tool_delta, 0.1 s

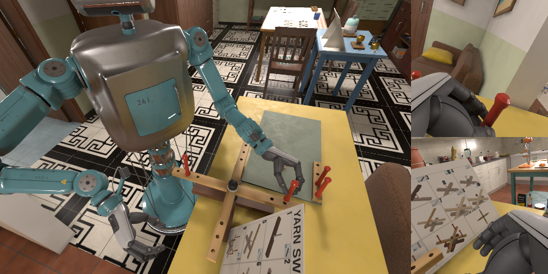R -141 538 194, 76 64 7, 8 0 -100, 39, tips 15 20 124, 21 74 125, 4 74 125. L 230 524 313, -1 45 -89, -100 -1 1, 8, tips 15 -34 125, 22 -56 126, 4 -58 125. Base. Camera 678, -3 69 72, 100 4 0

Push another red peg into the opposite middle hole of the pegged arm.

R500500500500500500499t500500500i500500500m500500500 L499500499498505496492t503483495i499512495m500504498 B500500500
